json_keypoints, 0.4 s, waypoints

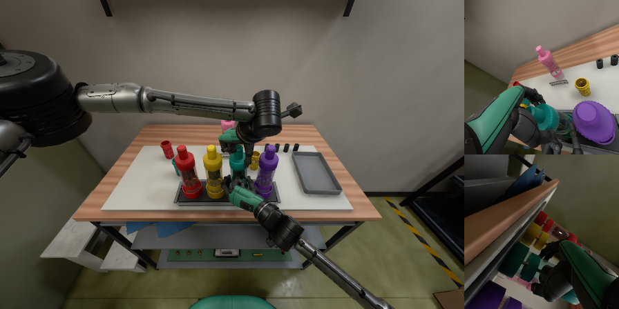R 459 -25 98, 99 2 -11, -2 100 0, 49, tips 13 16 124, 23 80 125, 6 81 125, -10 43 56, -22 41 51. L 466 -22 197, 0 -1 -100, -86 -51 0, 52, tips 16 -12 124, 24 -78 125, 6 -80 125, -10 -42 57, -22 -42 52. Base. Head 0 38. Camera 117 0 521, 75 0 -67, 0 -100 0
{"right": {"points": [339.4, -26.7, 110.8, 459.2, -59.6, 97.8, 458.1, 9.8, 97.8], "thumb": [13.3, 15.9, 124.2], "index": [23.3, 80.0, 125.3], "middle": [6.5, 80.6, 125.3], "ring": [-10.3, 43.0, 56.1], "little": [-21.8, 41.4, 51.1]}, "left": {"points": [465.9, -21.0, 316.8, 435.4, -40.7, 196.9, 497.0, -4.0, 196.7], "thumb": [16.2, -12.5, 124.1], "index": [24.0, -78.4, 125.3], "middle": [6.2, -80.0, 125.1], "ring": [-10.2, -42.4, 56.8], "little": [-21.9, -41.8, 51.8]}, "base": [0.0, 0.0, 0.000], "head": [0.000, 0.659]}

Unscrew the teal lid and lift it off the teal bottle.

{"right": {"points": [341.6, -27.6, 110.9, 461.2, -53.5, 97.7, 460.6, 1.0, 97.8], "thumb": [20.3, 58.9, 109.2], "index": [21.6, 57.3, 120.3], "middle": [5.3, 57.4, 118.2], "ring": [-10.4, 43.3, 55.9], "little": [-21.3, 40.9, 51.6]}, "left": {"points": [464.9, -23.4, 316.4, 452.8, -49.4, 196.4, 476.4, 3.3, 196.5], "thumb": [16.0, -15.4, 124.2], "index": [23.1, -76.9, 125.3], "middle": [6.0, -78.0, 125.2], "ring": [-10.3, -43.0, 56.2], "little": [-21.5, -41.8, 51.7]}, "base": [0.0, -0.1, 0.000]}
